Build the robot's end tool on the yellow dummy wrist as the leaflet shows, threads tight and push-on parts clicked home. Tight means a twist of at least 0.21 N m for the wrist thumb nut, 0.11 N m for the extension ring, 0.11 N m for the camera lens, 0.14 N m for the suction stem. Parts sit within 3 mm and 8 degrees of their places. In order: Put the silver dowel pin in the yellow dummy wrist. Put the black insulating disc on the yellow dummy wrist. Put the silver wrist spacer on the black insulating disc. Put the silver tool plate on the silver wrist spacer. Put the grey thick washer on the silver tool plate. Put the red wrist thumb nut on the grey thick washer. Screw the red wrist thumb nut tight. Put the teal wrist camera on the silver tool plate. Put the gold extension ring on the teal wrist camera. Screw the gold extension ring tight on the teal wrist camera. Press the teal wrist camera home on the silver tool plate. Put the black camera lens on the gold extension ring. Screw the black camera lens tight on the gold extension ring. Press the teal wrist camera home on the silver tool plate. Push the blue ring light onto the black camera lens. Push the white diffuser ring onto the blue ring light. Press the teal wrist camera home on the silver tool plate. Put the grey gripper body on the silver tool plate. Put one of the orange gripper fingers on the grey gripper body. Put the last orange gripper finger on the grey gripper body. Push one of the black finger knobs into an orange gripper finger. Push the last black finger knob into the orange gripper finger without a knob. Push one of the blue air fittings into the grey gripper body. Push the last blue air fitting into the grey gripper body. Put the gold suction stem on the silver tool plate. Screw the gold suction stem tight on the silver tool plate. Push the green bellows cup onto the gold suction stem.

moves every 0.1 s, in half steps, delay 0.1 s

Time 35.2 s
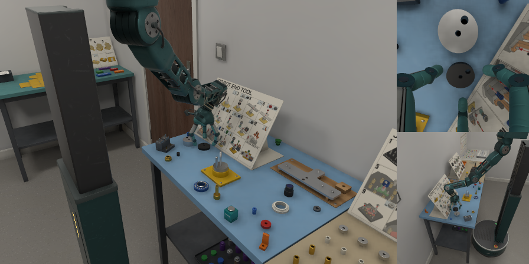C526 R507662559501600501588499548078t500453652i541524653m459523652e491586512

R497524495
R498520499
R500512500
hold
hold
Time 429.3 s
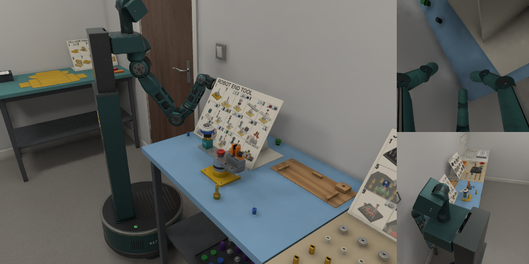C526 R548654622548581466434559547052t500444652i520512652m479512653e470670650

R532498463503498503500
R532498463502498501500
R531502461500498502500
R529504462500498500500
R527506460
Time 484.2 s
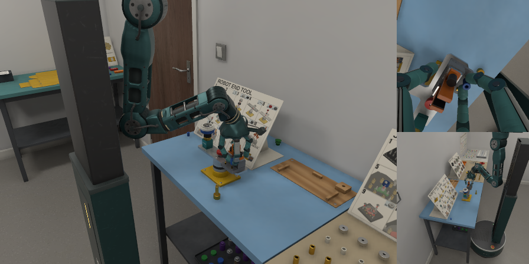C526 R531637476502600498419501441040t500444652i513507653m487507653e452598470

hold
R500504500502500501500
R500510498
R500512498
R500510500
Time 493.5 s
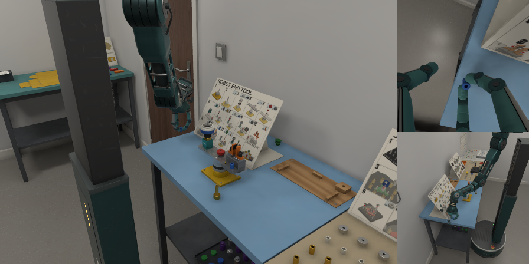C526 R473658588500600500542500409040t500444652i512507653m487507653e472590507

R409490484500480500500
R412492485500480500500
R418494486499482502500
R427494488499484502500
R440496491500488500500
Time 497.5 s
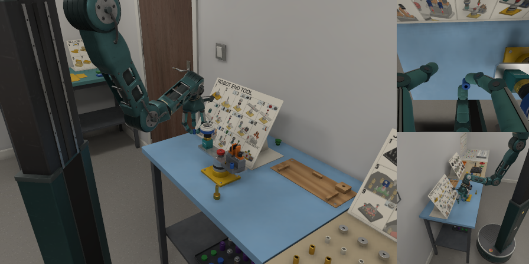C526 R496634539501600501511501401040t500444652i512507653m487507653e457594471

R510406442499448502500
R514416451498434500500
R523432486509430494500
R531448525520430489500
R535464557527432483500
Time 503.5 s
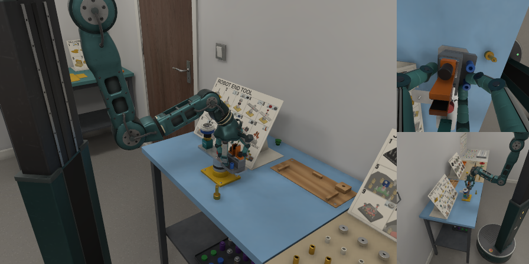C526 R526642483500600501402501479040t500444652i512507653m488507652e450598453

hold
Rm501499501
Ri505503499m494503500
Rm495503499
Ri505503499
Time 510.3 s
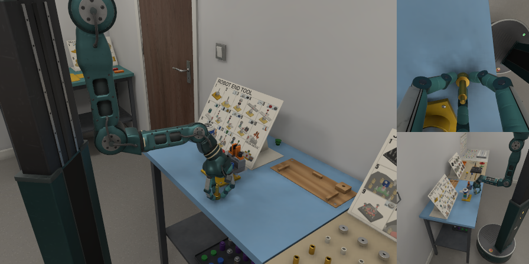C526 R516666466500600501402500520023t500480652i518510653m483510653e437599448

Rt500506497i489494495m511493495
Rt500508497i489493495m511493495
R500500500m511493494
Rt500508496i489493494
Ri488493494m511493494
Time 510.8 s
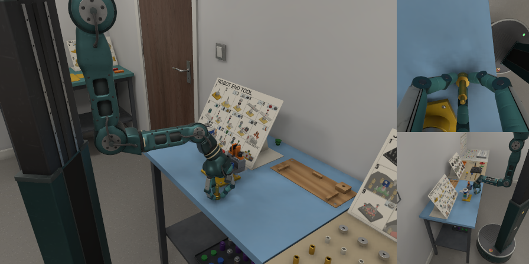C526 R516666466500600501402500520020t500481652i516509652m486508652e437599448

Ri488492494m512493494
R500486500i488492493m512492493
R500464500t500508497i488492494
R500438500i488492494
R500416502t500509496i487491493m513492493
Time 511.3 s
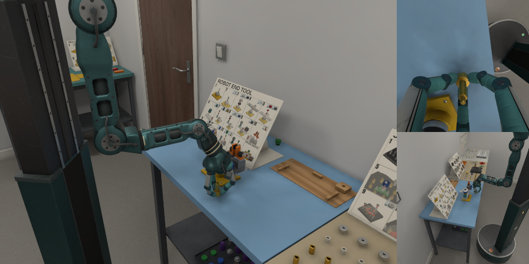C526 R516659466500600501402500520019t500481652i516509652m486508652e436599448

R501404506500498500500t500511496i486490492m514491492
R504400507t500511495i485489491m515490491
R505400513499496502500i485489491m515490491
R509402518499494502500i485489491m515490491
R513406528500492500500i485489491m515490491
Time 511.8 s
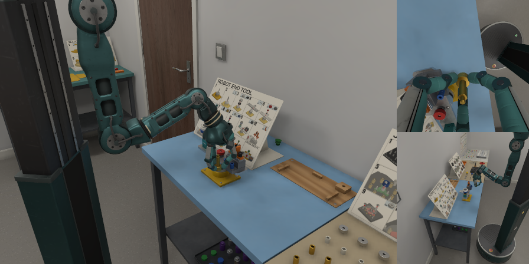C526 R517632469500600500401500517019t500481652i516509652m486508652e443599450

R519410541500488500500i485489491m515490491
R525434558500482502500i485489491m515490491
R534466576500478502500i485489491m515490491
R536502584500474502500i485489491m515489491
R536530584500474500500i485488491m514489491
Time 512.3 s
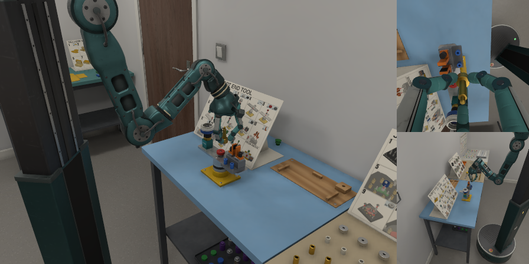C526 R524619486499600500400499499019t500481652i516509652m486508652e458596459

R533548580500476500500i485488491m514489491
R532554578502478500500i486488491m514489491
R531556573502478500500i486488491m514489491
R527556565501480498500i486488491m514489491
R524554552501484498500i486488491m514489491
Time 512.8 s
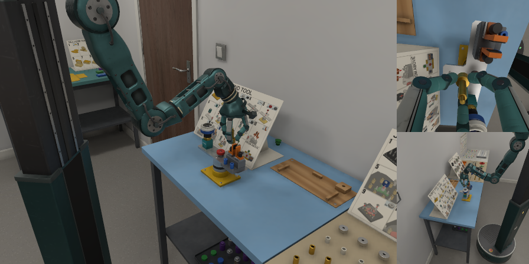C526 R533633506499600499402499478019t500481652i516509652m486508652e464593466

R515548535504490499500i486488491m514489491
R507534519504494499500i486487491m514489491
R503516505501498498500i486487491m514489491
Ri486487491m514489491
Ri486487491m514489491
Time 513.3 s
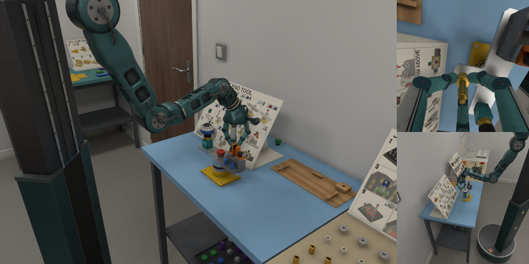C526 R535640511500600500404500473019t500481652i516509652m486508652e466593468

Ri486487491m514489491
R500502500i486487491m514489491
R500506500i486487491m514489491
R500508500i486487491m513488491
R500508500i486487491m513488491
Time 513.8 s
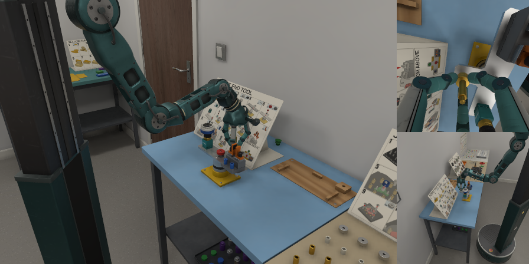C526 R535642511500600500404500473019t500481652i516509652m486508652e465593468

R500508500i487487491m513488491
R500510500i487487491m513488492
R500508498i487486491m513488492
Ri487486491m513488492
R500502500i487486491m513488491
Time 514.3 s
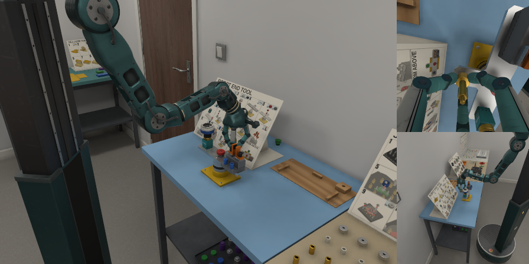C526 R535643511500600500404500473019t500481652i516509652m486508652e465593468

Ri487486491m513488491
Ri487486491m513488492
R500502500500524500500t500509496i488487492m511489493
R500502500500566500500i489487492m511490493
R500502502500596500500t500508497i490488493m510490494
R500502502500608500500i490488494m509490494
R502502501500610500500i491488494m509490494
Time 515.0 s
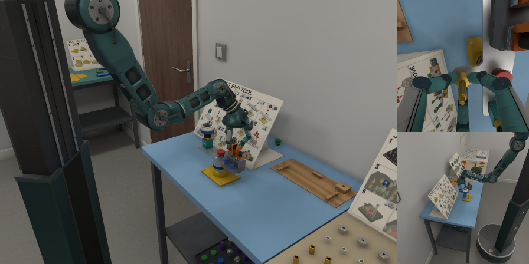C526 R535643511500600501403500525019t500481652i516509652m486508652e468590474

R502502501498608500500i491488494m508491495
R502502501499608502500t500509496i491488494m508491495
R502502501500608502500i491488494m508491495
R502502501500608502500t500508497i491488494m508491495
R502502501499608502500t500507497i491488494m508490495
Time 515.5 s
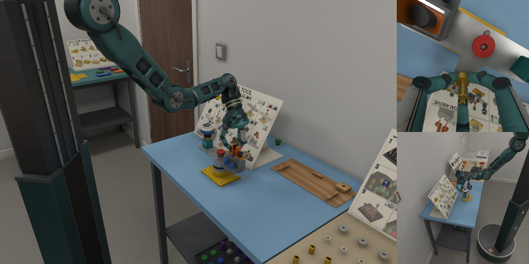C526 R536643511501600501479499598019t500481652i516509652m486508652e482578485

R500502500499584502500i491488494m508490495
R500502500500542502500t500508497i491489494m508490495
R500502500500512502500t500509496i491489494m508490495
Ri491489494m508490494
Ri491489494m508490495
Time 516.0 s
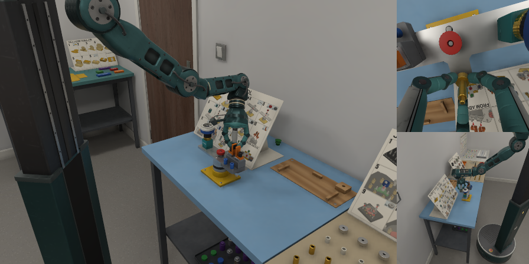C526 R536643511501600499518501598019t500481652i516509652m486508652e489570489

Rt500504498i495494497m504495497
Rt500499500i499500500m501500500
Ri501500500m499500500
Rt500498500i501501500m499501500
Rt500498500i502501500m498501500
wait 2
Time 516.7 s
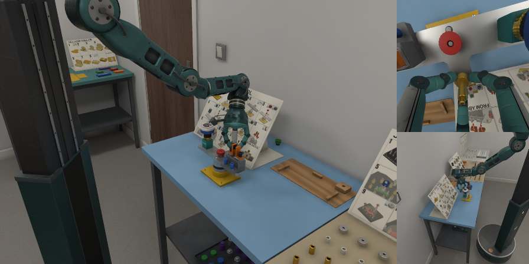C526 R536644511500600500518500598026t500477652i519511652m483510652e489570488

Rm497502500
R500500500500476500500i501501500
R500500502502432500500
R498500500502402500500
R498498499500394498500
R498498499500394498500
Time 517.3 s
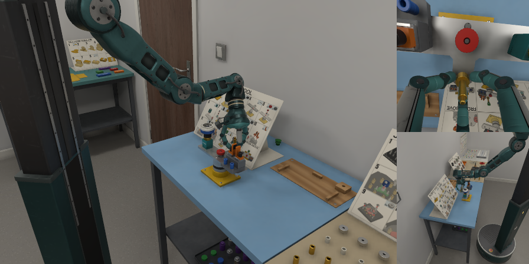C526 R536644511500600501466499594029t500477652i520511652m480511652e479581483

R498500499500392500500
R498502499500392500500
R500500498500392498500
R500500498500392498500
R500500498500392500500
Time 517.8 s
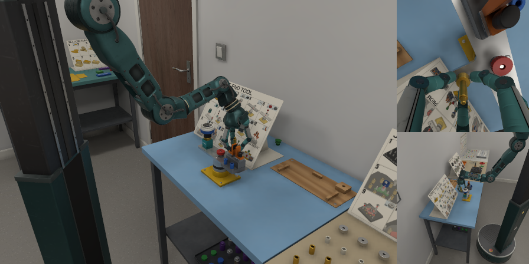C526 R536643511500600500401500511029t500477652i520511652m480511652e467591472

R500500498502416500500
R501500498502460500500
hold
hold
Rt500501500i498499500m502499500
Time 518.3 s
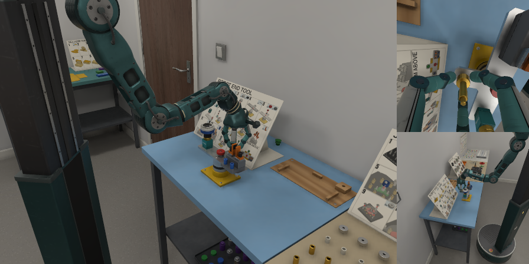C526 R536643511500600500404500472029t500477652i520511652m480511652e465593468

Rt500504500i496498500m504498500
hold
Rt500504501i496498500m504498500
Rt500504501i501500500m501500500
Rt500501499i497498498m503498498
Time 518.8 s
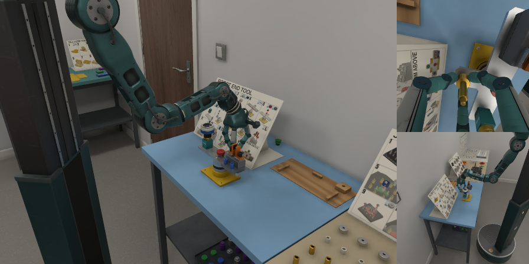C526 R536643511500600500404500473022t500482653i518510653m483510653e465593468

Rt500504497i492495496m508495496
Rt500507496i488493494m512493494
Ri489494495m511494495
hold
R500498500500508500500t500507497
R500500500500544500500i489494495
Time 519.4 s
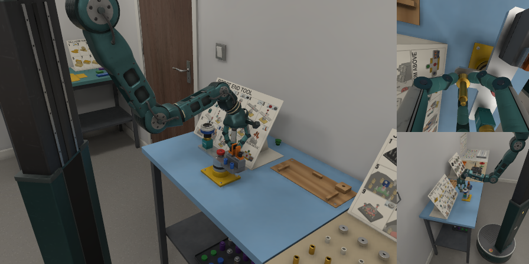C526 R536644511500600500403500475020t500482652i516509652m484509652e465593468

R500500500500584500500
R498500500500604500500t500508496i489493494m511494494
R498500500500608500500m512493494
R500500502498608500500
R500500502498610500500
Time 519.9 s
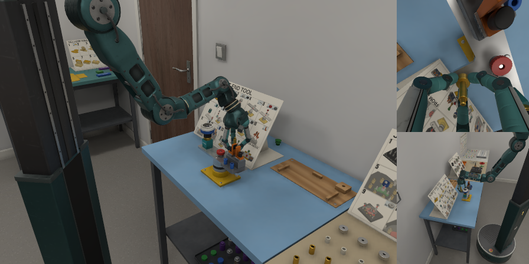C526 R536644511500600501421500561019t500482651i516509652m485509652e472587478

R500500502500608500500
R500500502500608500500
R500500502500608502500
R500498502500600502500
R500498500500564502500
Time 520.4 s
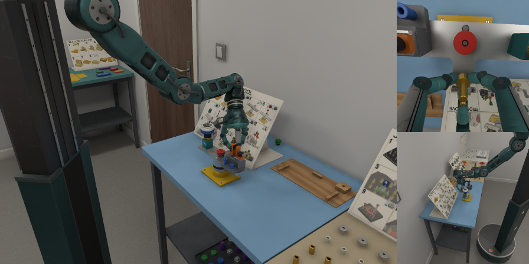C526 R536644511501600500508500600019t500482651i516509652m485509652e486573487

hold
R500498500500504502500
hold
hold
hold
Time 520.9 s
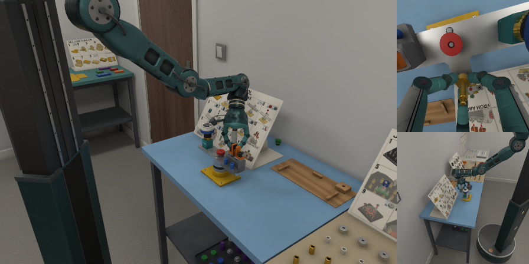C526 R536644511500600500518500598020t500482651i516509652m485509652e488571488

hold
R500498502
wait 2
Rt500506497i492495496m508495496
Rt500502499i497498499m503498499
Rt500499500i501500500m499500500
Rt500499500i501501500m499501500
Rt500499500i501501500m498501500
Rt500499500i501501500
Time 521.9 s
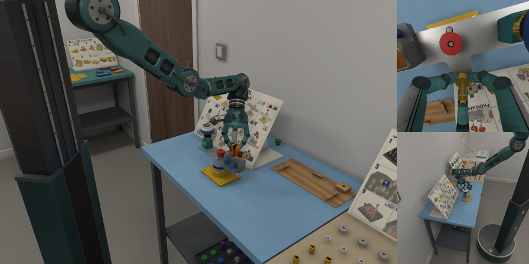C526 R536643511500600500518500598024t500479652i518510652m483510652e489571488

hold
hold
R498500500500492500500
R498500500500454500500
R500500500500414500500
R498500499500396500500t500500499
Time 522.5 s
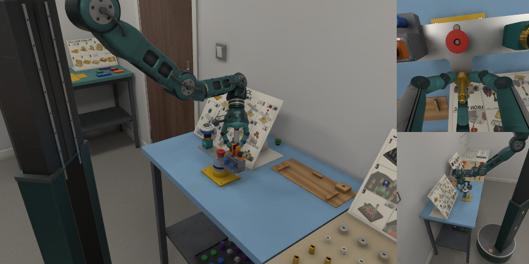C526 R536643511500600500475500597026t500478652i519511652m482510652e483576486

R498500499500394498500
R498500499500392498500
R498500500500392500500m498501500
R500502498500392500500t500499501i501500500
R500502498502392500500
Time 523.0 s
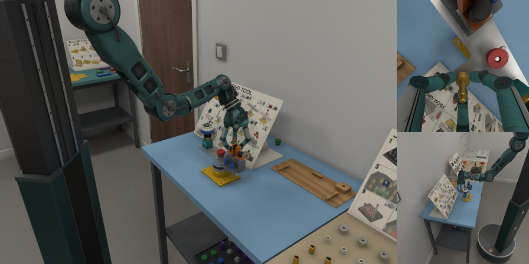C526 R536643511500600500408500540027t500478651i519511652m481511652e470589475

R500500498502392500500
R500500498500400500500
R501500498501438498500
R502500500i501500500
hold
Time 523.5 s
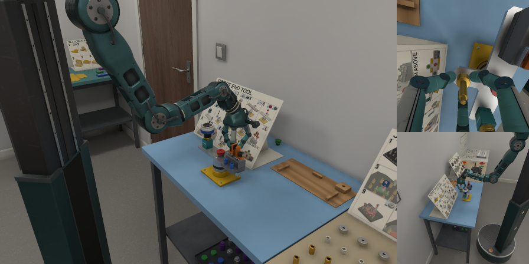C526 R536643511501600500404501473028t500477652i519511652m480511652e465593468

Rt500499500
hold
hold
R497502497
hold
hold
